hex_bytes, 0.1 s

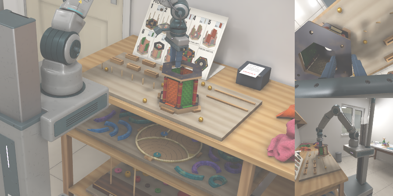R 155 849 1791, 0 100 0, -41 0 91, 35. Base. Camera 1027, 2 50 87, 100 -5 0

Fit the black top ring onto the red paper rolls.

8007FC81B800800800FFF800800800
